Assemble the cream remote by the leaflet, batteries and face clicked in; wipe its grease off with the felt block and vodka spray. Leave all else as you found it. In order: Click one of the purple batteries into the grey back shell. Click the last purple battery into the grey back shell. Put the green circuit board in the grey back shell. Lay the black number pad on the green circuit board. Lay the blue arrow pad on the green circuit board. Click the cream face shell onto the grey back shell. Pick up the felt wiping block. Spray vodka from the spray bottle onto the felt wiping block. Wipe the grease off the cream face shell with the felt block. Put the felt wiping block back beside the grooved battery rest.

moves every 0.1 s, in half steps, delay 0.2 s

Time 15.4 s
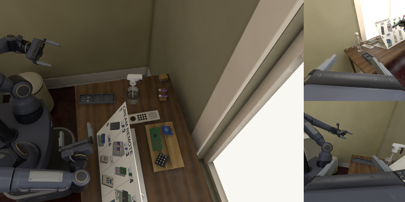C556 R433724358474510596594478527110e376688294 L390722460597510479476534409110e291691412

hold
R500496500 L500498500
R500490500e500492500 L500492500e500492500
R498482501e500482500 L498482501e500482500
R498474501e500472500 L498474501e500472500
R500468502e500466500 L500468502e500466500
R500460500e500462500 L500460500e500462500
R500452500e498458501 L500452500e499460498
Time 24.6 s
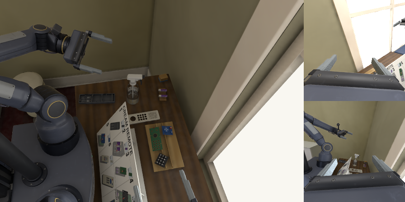C556 R513648286474510596593478528110e457612222 L470647391597513480477534409099e373613342

L514546595502490526460
L520554601502488528460
L524560597501486531473
L529562593501484531500
L534566588500484533500
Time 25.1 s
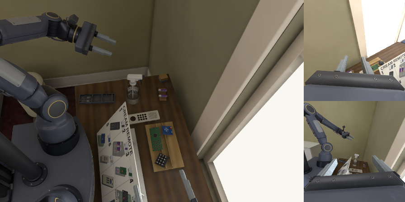C556 R513648286474510596594478528110e457612222 L475660415593535490478530407029e386604360

L540568580497484532500
L549574571497484535500
L554576562497484535500
L560580551496484534500
L563580540496484531500
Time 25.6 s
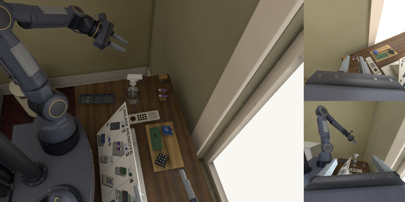C556 R514648286474510596594478528110e457612222 L486679435578562500483522404029e402602380

L567580528496484531500
L569580519494484529500
L569580507493486528500
L569580499493488528500
L568580494493488525500
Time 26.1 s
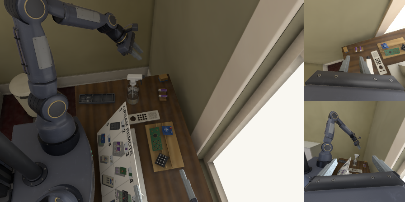C556 R514648286474510596594478528110e457612222 L504700442558581505491513401029e419607400

L567582490495488524500
L564584484493488522500
L563582480493490520500
L559586478494490517500
L556590478495492515500
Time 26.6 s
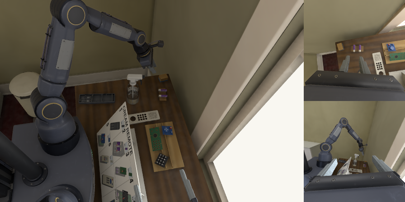C556 R514648286474510596594478528110e457612222 L522722439539592504498505400029e446618406

L549592479495494513500
L542596481495494513500
L532594484497494508500
L522590488497496506500e550568511
L513572493e533556513
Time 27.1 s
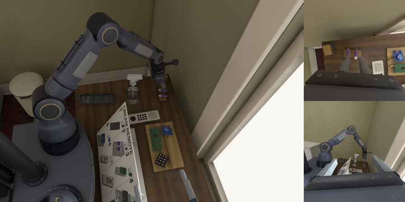C556 R514648286474510596594478528110e457612223 L535749434527596502504501400029e469635406

L506548497e519536509
L501522499500500500500e511518503
L499506499e504508502
hold
hold
